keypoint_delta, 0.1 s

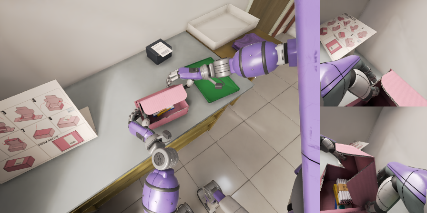R 39 553 413, -55 83 -10, -83 -53 16, 44, tips 15 20 124, 21 80 125, 4 78 125, -12 78 122. L -109 533 281, 1 30 95, 99 11 -5, 4, tips 16 -39 123, 21 -58 125, 4 -56 125, -12 -53 121. Base. Camera 1453, -5 87 49, 100 6 0

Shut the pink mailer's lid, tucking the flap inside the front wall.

R499508500505502499497498501t499493501i501496500r500500500 L500500501495500500504501500t501499500i500502499m500500500r500501499 B500500500
